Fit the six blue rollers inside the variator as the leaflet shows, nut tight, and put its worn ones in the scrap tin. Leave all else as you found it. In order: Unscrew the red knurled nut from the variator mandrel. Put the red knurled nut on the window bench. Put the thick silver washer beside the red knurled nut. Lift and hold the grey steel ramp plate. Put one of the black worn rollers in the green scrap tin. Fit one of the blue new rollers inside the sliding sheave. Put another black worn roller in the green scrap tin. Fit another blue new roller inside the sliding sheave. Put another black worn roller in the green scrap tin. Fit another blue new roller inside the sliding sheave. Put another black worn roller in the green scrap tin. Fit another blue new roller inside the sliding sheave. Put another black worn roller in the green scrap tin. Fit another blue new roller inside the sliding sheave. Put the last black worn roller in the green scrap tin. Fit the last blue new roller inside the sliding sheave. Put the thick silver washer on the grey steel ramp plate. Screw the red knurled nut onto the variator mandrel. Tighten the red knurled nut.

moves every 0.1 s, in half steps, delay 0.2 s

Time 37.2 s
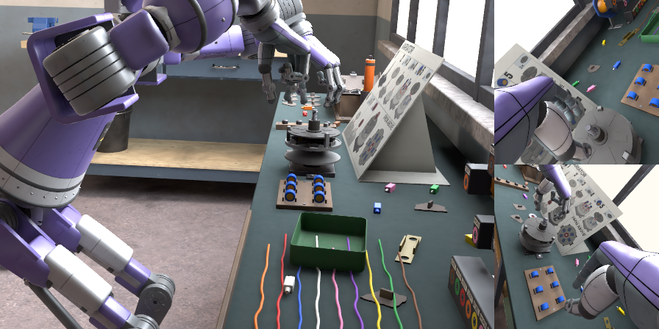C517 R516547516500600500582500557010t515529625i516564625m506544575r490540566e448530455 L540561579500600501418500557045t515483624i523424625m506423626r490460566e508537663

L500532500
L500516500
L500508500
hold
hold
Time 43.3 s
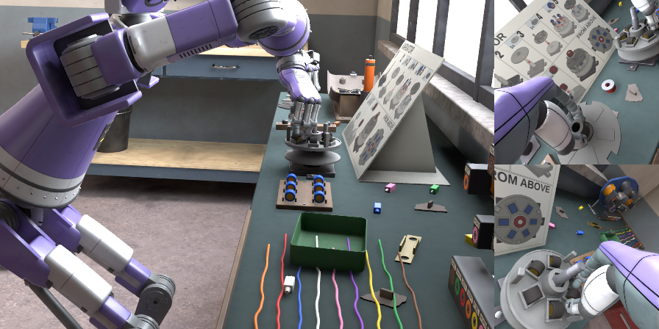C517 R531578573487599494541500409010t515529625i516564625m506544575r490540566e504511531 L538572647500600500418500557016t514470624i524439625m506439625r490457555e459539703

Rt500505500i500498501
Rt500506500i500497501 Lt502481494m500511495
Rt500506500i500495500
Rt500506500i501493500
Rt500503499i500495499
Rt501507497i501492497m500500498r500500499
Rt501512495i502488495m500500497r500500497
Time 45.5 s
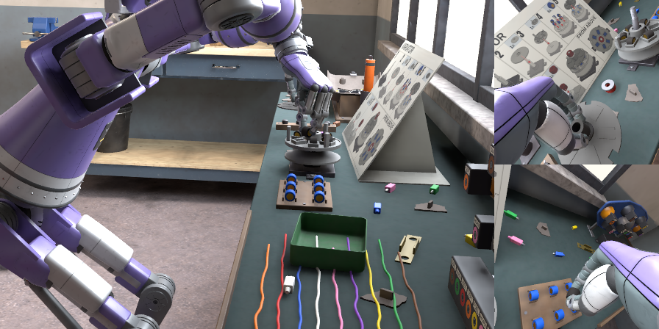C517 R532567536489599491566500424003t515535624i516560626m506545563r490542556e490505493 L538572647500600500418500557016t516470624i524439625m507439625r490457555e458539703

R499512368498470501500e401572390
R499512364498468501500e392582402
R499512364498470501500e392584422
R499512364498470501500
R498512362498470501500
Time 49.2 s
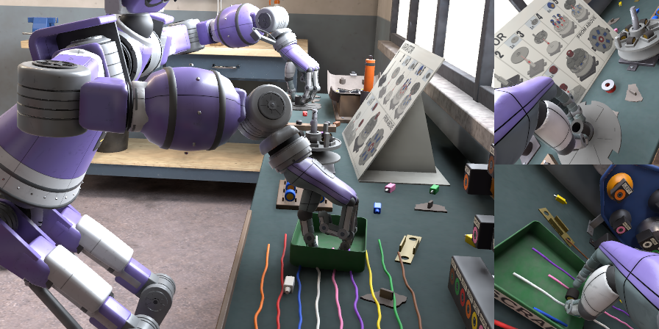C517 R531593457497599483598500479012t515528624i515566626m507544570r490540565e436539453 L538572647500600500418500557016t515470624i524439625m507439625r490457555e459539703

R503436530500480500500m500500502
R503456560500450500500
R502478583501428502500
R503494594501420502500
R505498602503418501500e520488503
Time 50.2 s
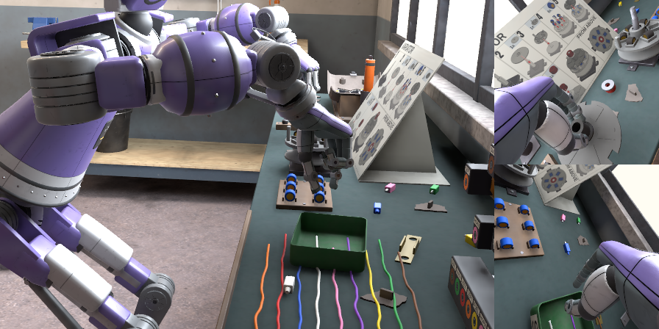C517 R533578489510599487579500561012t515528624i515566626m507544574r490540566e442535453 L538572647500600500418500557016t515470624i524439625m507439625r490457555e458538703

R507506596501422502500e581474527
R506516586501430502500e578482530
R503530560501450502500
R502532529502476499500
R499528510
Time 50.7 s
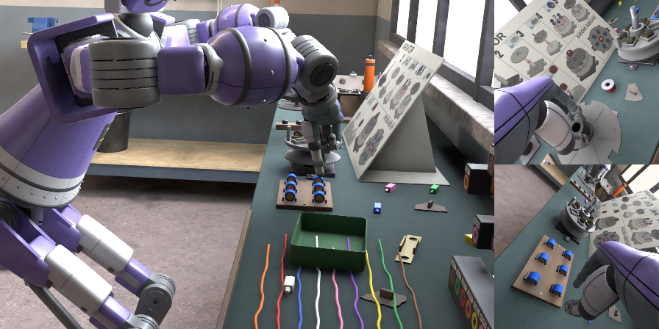C517 R535579514514599497521500598012t515528624i515566626m507544574r490540566e461530459 L538572647500600500418500557016t515470624i524439625m507439625r490457555e459539703

R498514501500500500500
R500504500
hold
hold
R499514498
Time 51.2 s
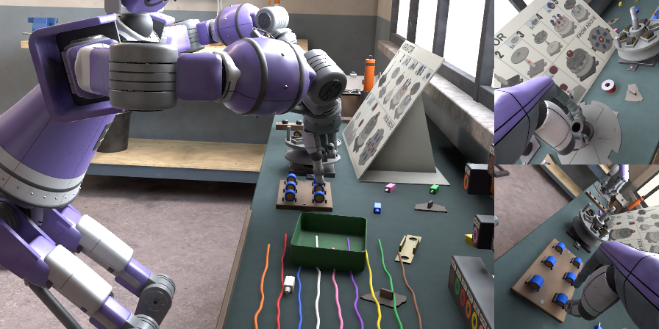C517 R535584518514599499511500599012t515528624i515566626m507544574r490540566e465532461 L538572647500600500418500557016t515470624i524439625m507439625r490457555e459539703

R499526498
R499532498
R499528498
R499524498
R500516500
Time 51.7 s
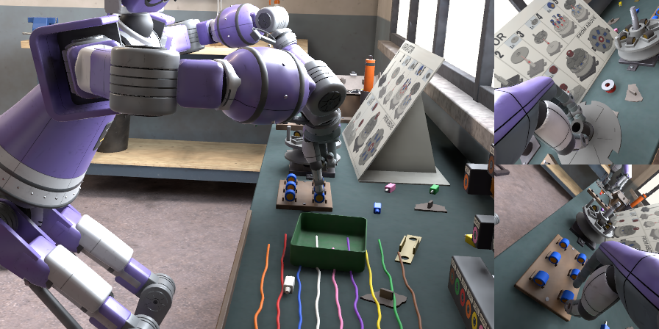C517 R535589518514599499511500599012t515528624i515566626m507544574r490540566e465533460 L538572647500600500418500557016t515470624i524439625m507439625r490457555e459539703

R500508500
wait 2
R500500500
Rt500503500i500495500
Rt500505500i501493500
Rt500505500i501493500
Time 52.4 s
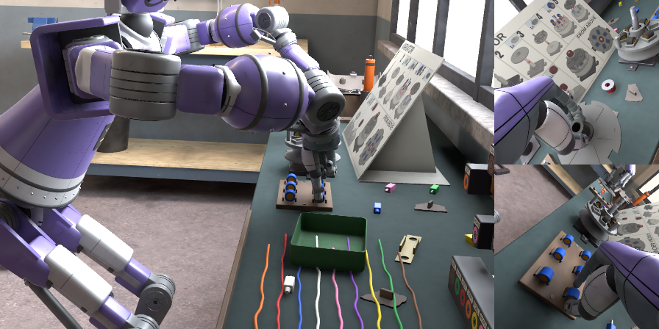C517 R535592518514599499511500599012t515528624i515566626m507544574r490540566e465535460 L538572647500600500418500557016t515470624i524439625m507439625r490457555e459539703

Rt500505500i501493500
Rt500501500i500497499
Rt501505498i501493497
Rt501510497i502490496m500500497r500500497
Rt501513496i502488496
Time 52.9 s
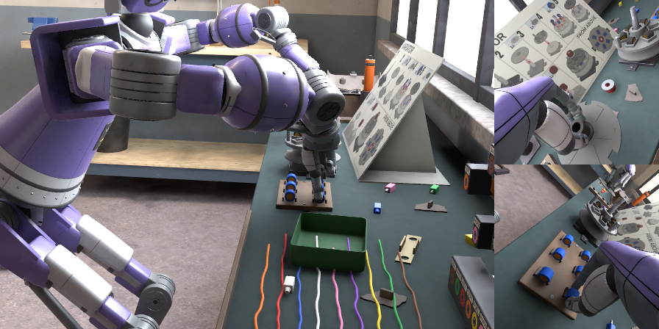C517 R535592518514599499511500599004t515532625i516559627m507544574r490540566e465535460 L538572647500600500418500557016t515470624i524439625m507439625r490457555e459539703

R500498500m500500497r500500497
R500486500m500500497r500500497
R500470500m500500497
R499450507500506500500m500500497r500500497
R498438517500516500500e493472499 Le501500502
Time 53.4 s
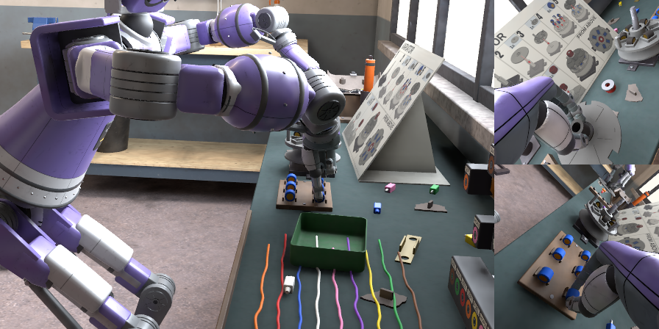C517 R535591518514599499511500599003t515533624i516558626m507544570r490540562e465534460 L538572647500600500418500557016t515470624i524439625m507439625r490457555e459539703

R497446531500538500500m500500497r500501497e488462500
R496462543500562500500e489462501
R497470549500574500500e492462502
R497472554502576499500m500500497r500501498e508464511
R495476553503574501500e527476520
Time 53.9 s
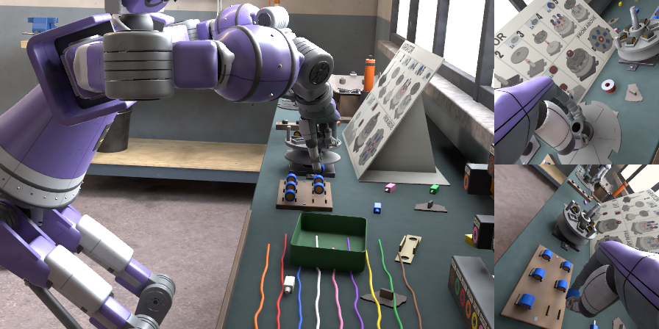C517 R535579524513599494536501593003t515533624i516558626m507544566r490541558e463527460 L538572647500600500418500557016t515470624i524439625m507439625r490457555e459539703

R497476557501578502500e546488525
R498474558500582500500e571496543
R498472563502588499500e587482564
R499472569502596499500
R499472573502604499500
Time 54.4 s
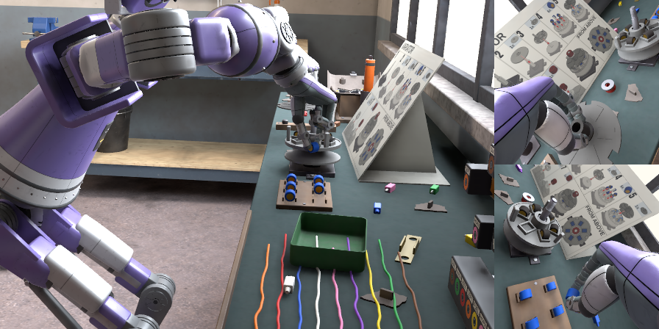C517 R534572537506599487587501550003t515533624i516558626m507544563r490542556e472522466 L538572647500600500418500557016t515470624i524439625m507439625r490457555e459539703

R498478576500606500500e596438651
R496484577500604500500e576442661
R496490580498606501500e560452668
R495496578498604501500e540466661
R495504571498598501500e526486643
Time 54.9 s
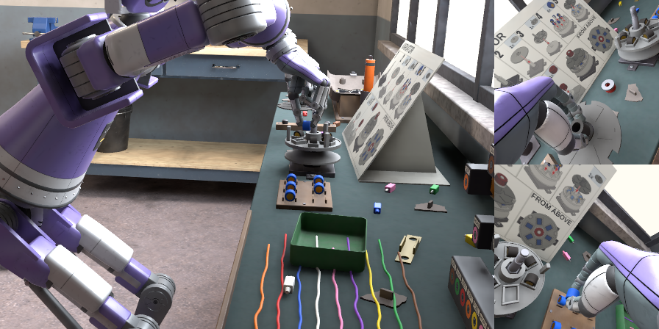C517 R533567554496599487596500473003t515533624i516558626m507544563r490542556e495509498 L538572647500600500418500557016t515470624i524439625m507439625r490457555e459539703

R497512561499586498500e510492620
R497526540499552498500e505502577
R498532517e506510531 Li498508497m499512494
R499524503502502499500e505510504
hold
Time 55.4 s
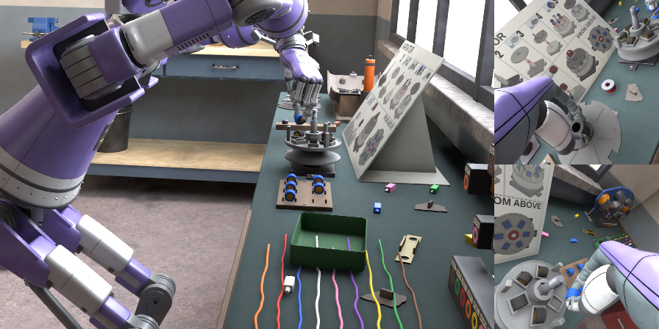C517 R531568573487599494543500410003t515533624i516558626m507544563r490542556e501505531 L538572647500600500418500557016t515470624i524439625m507439625r490457555e459539703

hold
hold
hold
R499502498
R501510497501500502500
R501520497
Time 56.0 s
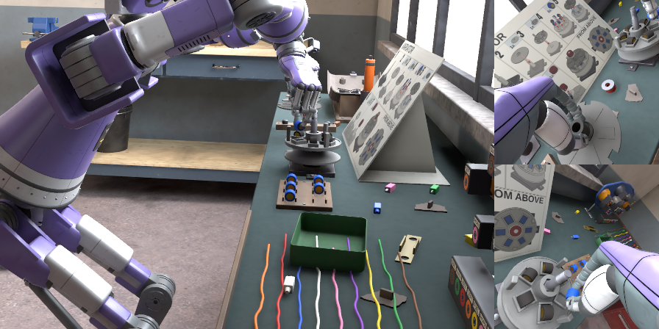C517 R531571574488599494541500409003t515533624i516558626m507544563r490542556e502506532 L538572647500600500418500557016t515470624i524439625m506439625r490457555e459539703

R501524497
R502522499
R500520500
R500518500
R500512500t503512496m500501500r500501500
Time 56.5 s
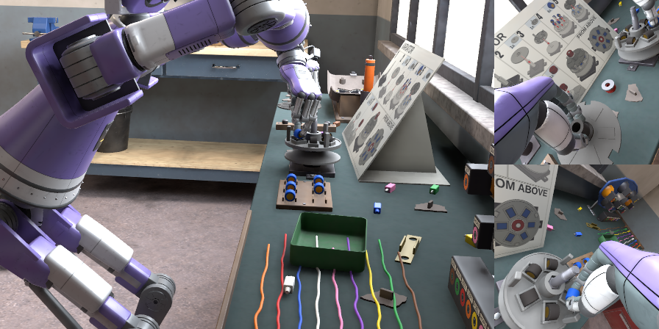C517 R532576573487599495541501409003t515533624i516558626m507544563r490542556e503509531 L538572647500600500418500557016t515470624i524439625m506439625r490457555e459539703

hold
hold
Rt501508498i501491498
Rt500503499i501497499
Rt499499500i500500499
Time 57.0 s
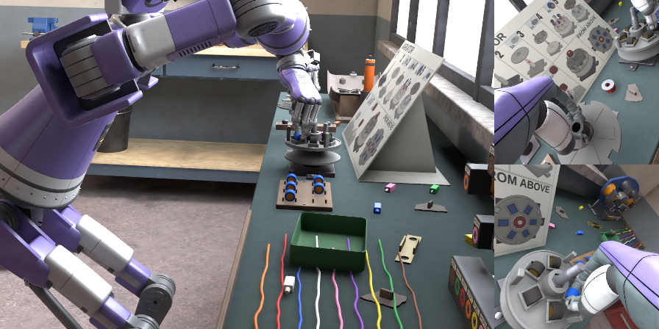C517 R532578573487599495541500409003t516533624i516558626m507545563r490543556e504510531 L538572647500600500418500557016t515470624i524439625m506439625r490457555e459539703

Rt500499500i500501500 Lt500481494
Rt500498500i500502500
Rt500498500i500502500
Rt500497500i500503500
Rt500499500i499503500
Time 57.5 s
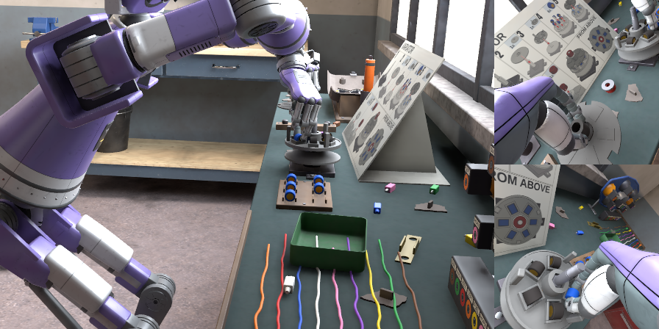C517 R532578573487599495541501409007t516531624i516560626m507545563r490543556e504510531 L538572647500600500418500557016t515470624i524439625m506439625r490457555e459539703

Ri499503500m500501503r500498504
Rm500499507r500499505
R500496500m500497506r500499505
R500480500m499499506r500499506
R499462498t499500500m499501504
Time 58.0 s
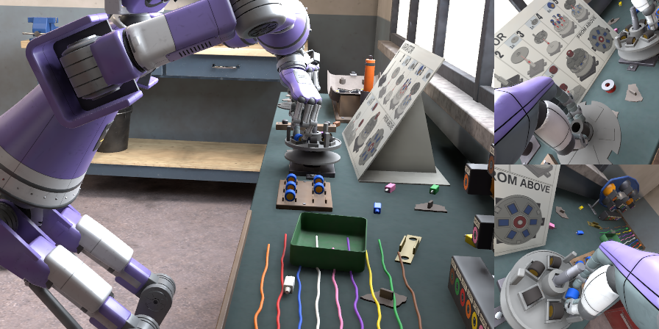C517 R532578573487599495541501409010t516529624i515565626m507544567r490542560e504510531 L538572647500600500418500557016t515470624i524439625m506439625r490457555e459539703

R501450497m499501503r500499504
R504448495498496501500m500500502
R511464494498464501500m500500502e487472480
R513482491500430500500m500500502e485472456
R514494488500412500500e485482435
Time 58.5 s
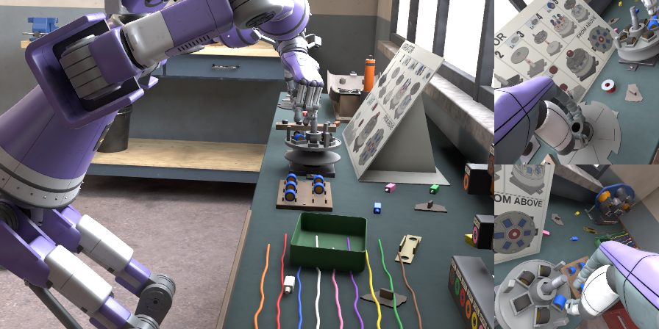C517 R532568573487599494544500410010t515529624i515565626m506544573r490540566e502506530 L538572647500600500418500557016t515470624i524439625m506439625r490457555e459539703

R516498487500406500500e485492422
R517502489502406499500e484502416
R513506491502412499500e488522411
R509520491502440499500e501544431
R507536492500470500500
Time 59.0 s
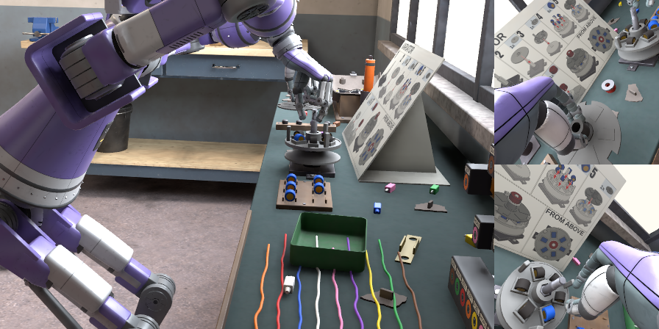C517 R537567570495599487595500469010t515529624i515565626m506544574r490540566e498502514 L538572647500600500418500557016t515470624i524439625m506439625r490457555e459539703

R507544496
R502544499
R500532500
R500524500
R500512500
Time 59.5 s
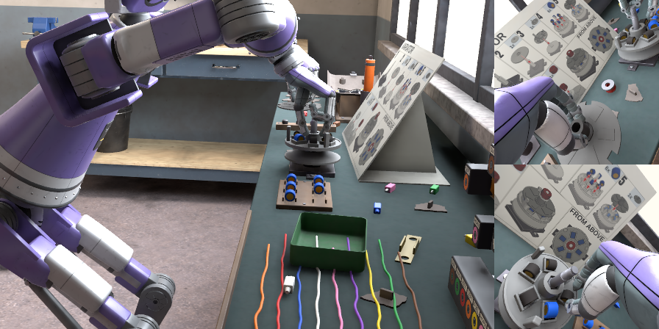C517 R538576568498599486599500489010t515529624i515565626m506544574r490540566e499511505 L538572647500600500418500557016t515470624i524439625m506439625r490457555e459539703

hold
hold
Rt500502500i500496500
Rt500505500i501494500 Lt502481494
Ri501493500
Rt500504500i501493500
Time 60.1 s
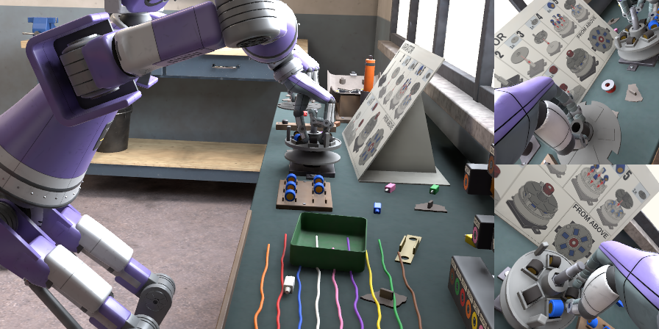C517 R538578568498599486599500489008t515530624i515563626m506544574r490540566e500513505 L538572647500600500418500557016t515470624i524439625m506439625r490457555e459539703

Rt500501500i500496499
Rt501506498i501493497m500500499r500500499
Rt501511497i502489496m500500497r500500497
Rt501512496i502489496
Rt501513496i502488496m500500497r500500497
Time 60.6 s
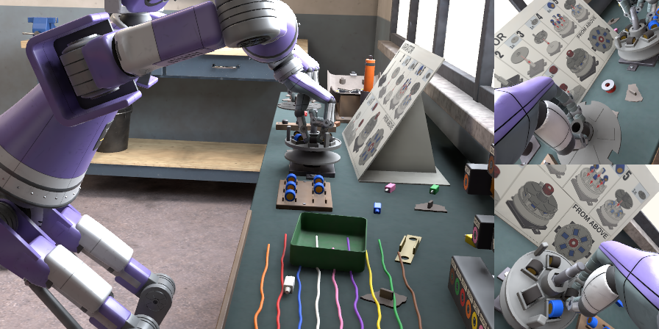C517 R538578568498599486599500489004t515532624i516558626m506544574r490540565e500513505 L538572647500600500418500557016t515470624i524439625m506439625r490457555e459539703

R500488500m500500497r500500497
R500472500m500500497
R499450498t502511497m500500497r500500497
R499438489
R498442462m500500497r500501497e471472463
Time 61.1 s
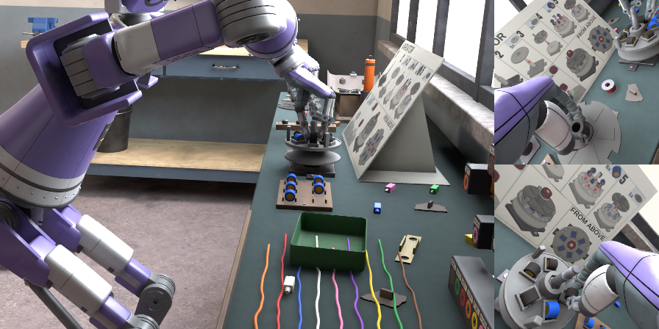C517 R538575568498599486599500489003t515533624i516558626m506544569r490540561e500511505 L538572647500600500418500557016t515470624i524439625m506439625r490457555e459539703

R497456427500502500500e458480436
R494480394t501512496m500500497r500501498
R493496370498504501500e443536387
R492508356498504501500m500500497r500501499
R491514354498506501500
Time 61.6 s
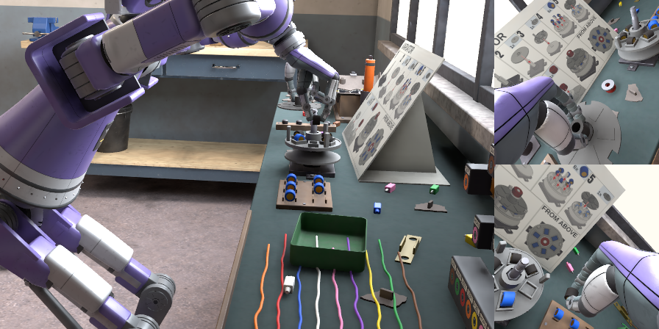C517 R537564552498599486599500488003t515533624i516558626m506544565r490541557e491507492 L538572647500600500418500557016t515470624i524439625m506439625r490457555e459539703

R491516357
R491516359497504499500e403542418
R492518356497504499500e401544431
R492516361498504501500e404540445
R491516359498506501500
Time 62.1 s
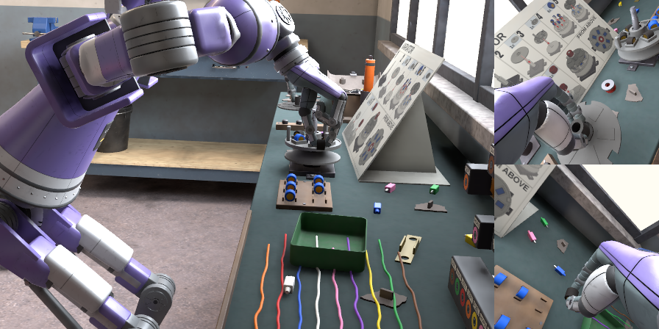C517 R535568514498599485599500484003t515533624i516558626m506544563r490542556e469520465 L538572647500600500418500557016t515470624i524439625m506439625r490457555e459539703

R491516359
R491516359497504499500
R492520361497504499500
R493538383498504501500
R494554410498504501500
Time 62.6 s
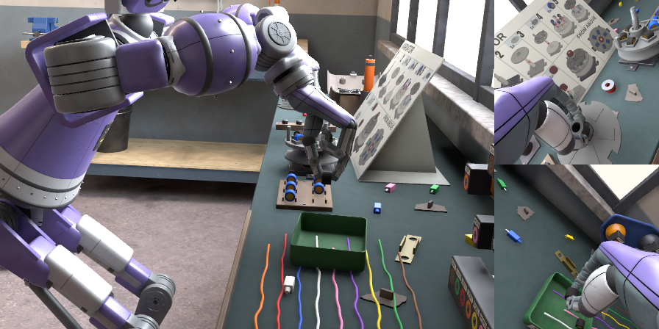C517 R533572478497599484598500481003t515533624i516558626m506544563r490542556e446531454 L538572647500600500418500557016t515470624i524439625m506439625r490457555e459539703

R496556447
R498542480
R501522497
hold
hold
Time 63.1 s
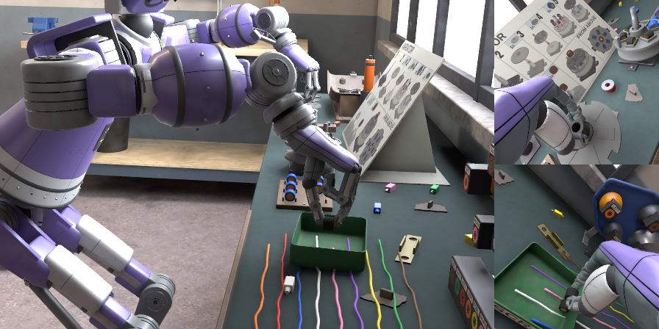C517 R532583461496599483598500479003t515533624i516558626m506544563r490542556e438537453 L538572647500600500418500557016t515470624i524439625m506439625r490457555e459539703

R498500501
R498504501
R500516500
R500530500
R500540500
R498540501499500498500
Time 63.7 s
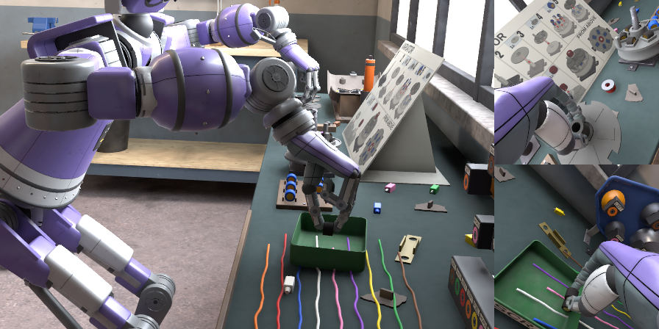C517 R532585462496599483598500479003t515533624i516558626m506544563r490542556e438537453 L538572647500600500418500557016t515470624i524439625m506439625r490457555e459539703

R500530500
R500520500
R500510500
hold
hold
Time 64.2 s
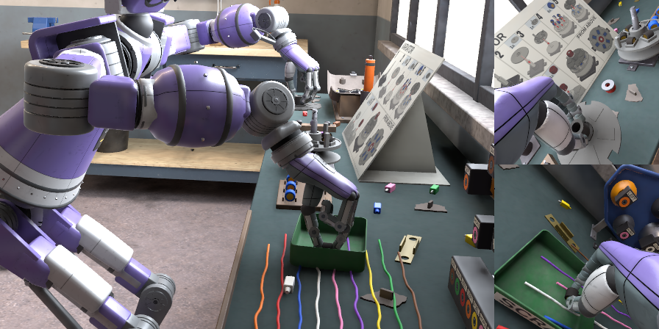C517 R532593461497598483598499479003t515533624i516558626m506544563r490542556e438538453 L538572647500600500418500557016t515470624i524439625m506439625r490457555e459539703

hold
Rt501506498i501494498
Rt501500500i500499500 Lt501480493m500511495
Rt500499500i500501500
Rt500499500i500502500
Rt500498500i500502500
Rt500498500i500503500
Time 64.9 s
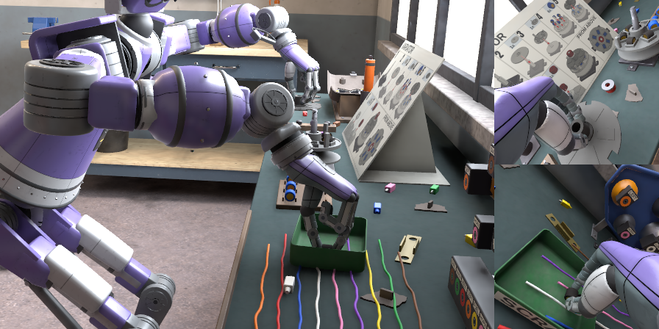C517 R532594462497598483598499479006t515531624i516560626m506544563r490542556e438538453 L538572647500600500418500557016t515470624i524439625m507439625r490457555e459539703

Rt500496500i499505500m500500503r500499504
Rt500498500m500499504r500499505
Rm500499508r500499505
Rr500499505
R500488500r500499504
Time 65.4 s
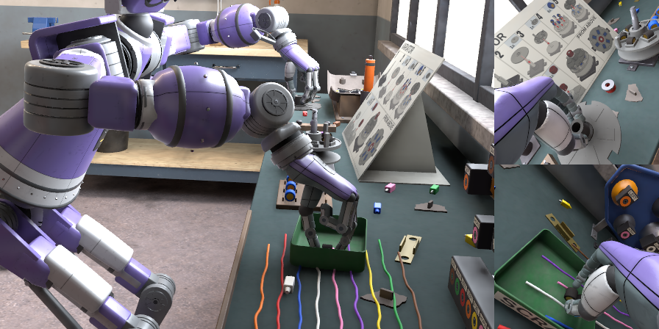C517 R532594462497598483598499479011t515528624i515565626m506544566r490541560e438538453 L538572647500600500418500557016t515470624i524439625m507439625r490457555e459539703

R500468500m500500502r500499503
R499446503m500500502r500500502
R497430511m500500502
R494434531500482500500m500500502
R489456556501450502500m500501502
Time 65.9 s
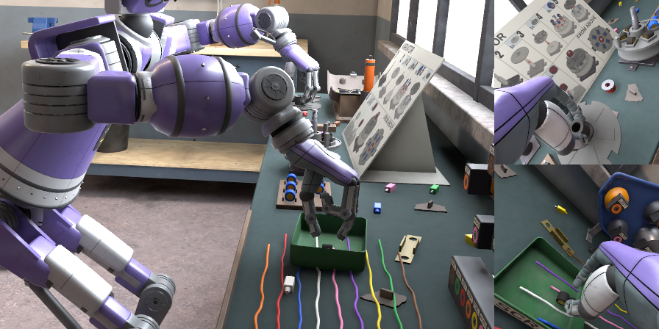C517 R532586462497598483598499479011t515528624i515566626m507543572r490540566e437538453 L538572647500600500418500557016t515470624i524439625m507439625r490457555e459539703

R483478578501428502500
R481492590503420501500
R479498596503418501500i500500499
R482500596503418501500
R483500598503418501500e522486502 Le501500502
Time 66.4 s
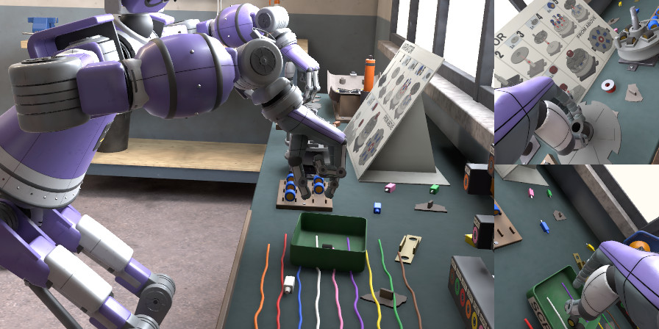C517 R529578477504599483598500522012t515528624i515566626m507544574r490540566e434537453 L538572647500600500418500557016t515470624i524439625m507439625r490457555e459539703

R481500599503418501500e534484504
R480498597503418501500e545482507
R480502597502420504500e559482511
R483508591502424504500e564480513
R486520578502432504500e566484516
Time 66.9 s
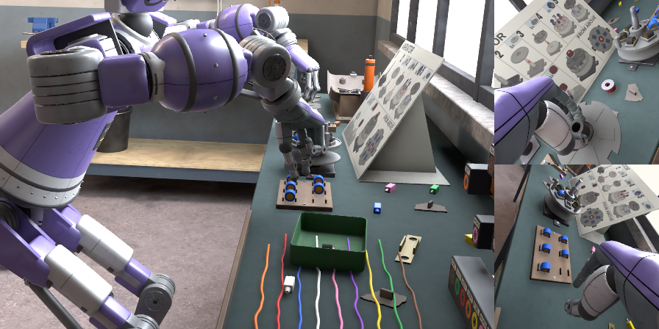C517 R524577505513599492552500585012t515528624i515566625m507544575r490540566e440534453 L538572647500600500418500557016t515470624i524439625m507439625r490457555e459539703

R489530559501448502500
R494534531501474502500
R497528511
R498514501
R500504500
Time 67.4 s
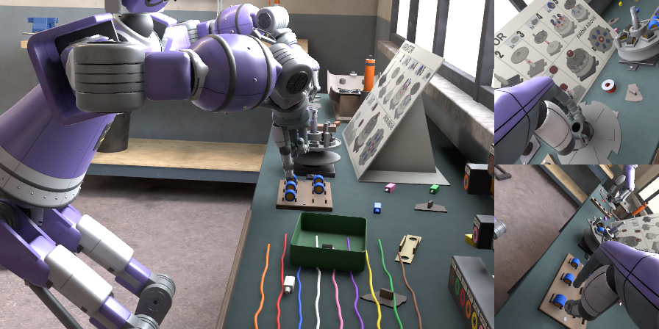C517 R521583520513599498511500599012t515528624i515566625m507544575r490540566e454532456 L538572647500600500418500557016t515470624i524439625m507439625r490457555e459539703

hold
hold
R501514497
R501528497499500498500
R501532497
R499528498
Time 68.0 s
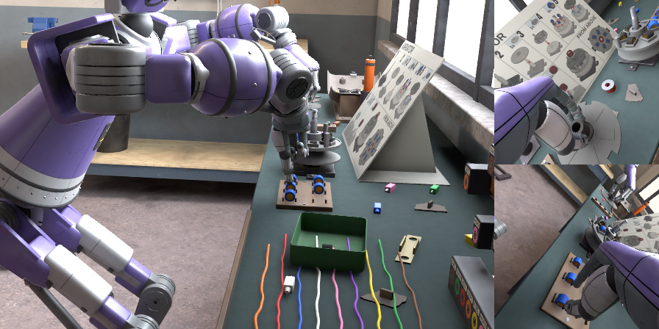C517 R521585520514599498512500599012t515528624i515566625m507544575r490540566e454532456 L538572647500600500418500557016t515470624i524439625m507439625r490457555e459539703

R499524498
R500516500
R500508500
hold
hold
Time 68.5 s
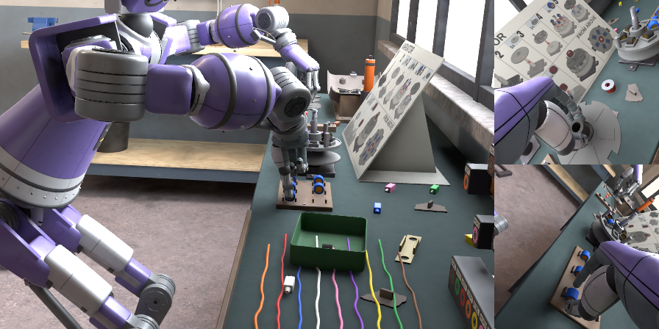C517 R522592519514599498511500599012t515528624i515566625m507544575r490540566e454534456 L538572647500600500418500557016t515470624i524439625m507439625r490457555e459539703

hold
Rt500505500i500497500
hold
Ri500496500 Lt502480493i498508498
Rt500504500i500496500
Rt500504500i500496500
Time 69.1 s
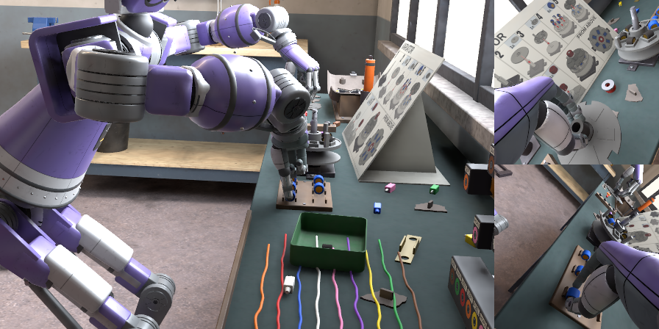C517 R521592520514599498511500599006t515532624i515563625m507544575r490540566e454535456 L538572647500600500418500557016t515470624i524439625m507439625r490457555e459539703

Rt500502500i500500501
Rt500503499i500497499m500500499
Rt500507497i501492497m500500497r500500497
Rt501510497i502489496
Rt501510497m500500497r500500497
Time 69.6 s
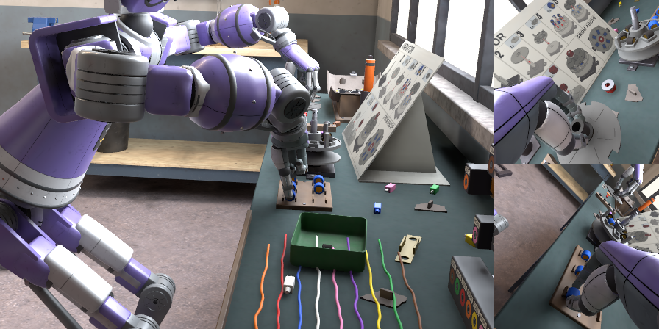C517 R521592520514599498511500599004t515534625i515562626m507544574r490540566e454535456 L538572647500600500418500557016t515470624i523439626m507439625r490457555e459539703

R500494500t501511497m500500497r500500497
R500482500m500500497
R502462504m500500497r500500497
R503444510
R507440526500518500500m500500497r500501497
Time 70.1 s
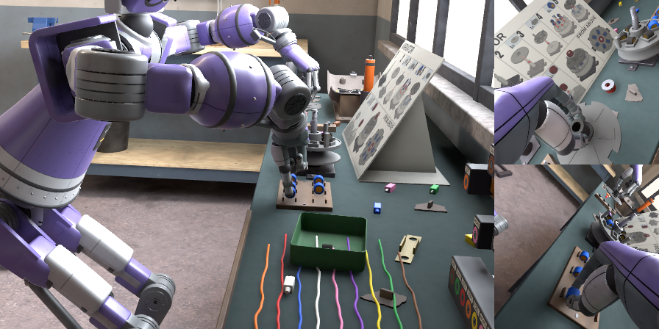C517 R522590520514599498511500599002t515535624i516560625m507544569r490540561e454534456 L538572647500600500418500557016t515470624i523439626m507439625r490457555e459539703

R517448548500546500500e514466508
R523454567500568500500m500500497r500501498
R525460575500574500500
R524464578503574501500m500500497r500501498
R526464581502576499500e580468547
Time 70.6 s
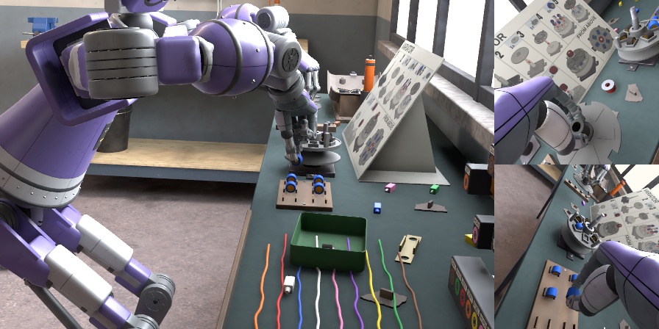C517 R525576530513599493544501590002t515535624i516560625m507544565r490542557e458527458 L538572647500600500418500557016t515470624i523439626m507439625r490457555e459539703

R529462587502582499500e600464571
R532464592502588499500e612454596
R533470594502586499500e608440623
R532482596501584497500e600444641
R531500586501578497500e582462642
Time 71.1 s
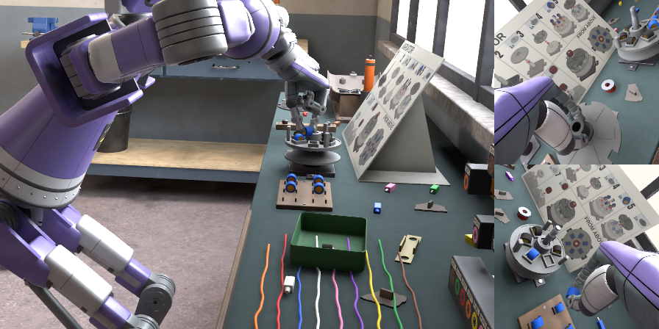C517 R532567552505599487592501539002t515535624i516560625m507544563r490542556e479516474 L538572647500600500418500557016t515470624i523439626m507439625r490457555e459539703

R524518569502564499500e562486621
R512528539500534500500
R503530514500512500500
R500518500
R499506498
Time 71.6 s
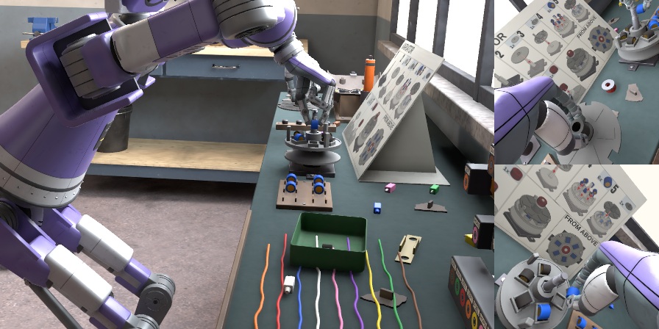C517 R538570569498599486599500489002t515535624i516560625m507544563r490542556e498509504 L538572647500600500418500557016t515470624i523439626m507439625r490457555e459539703

hold
hold
R500512500
R497522499
R497526499
R500522500t502510497m500501500r500501500
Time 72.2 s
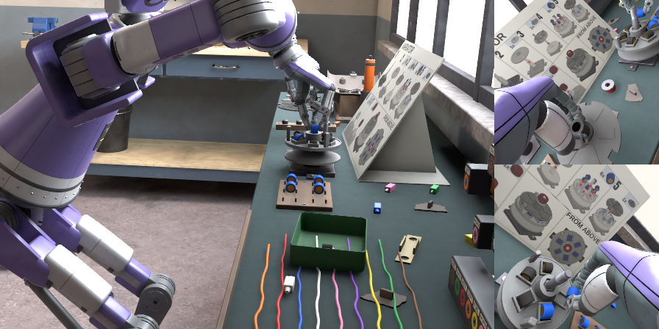C517 R538572569498599486599500489002t515535624i516560625m507544563r490542556e499511505 L538572647500600500418500557016t515470624i523439626m507439625r490457555e459539703

R500520500
R500518500
R500510500 Lt501481494
hold
hold
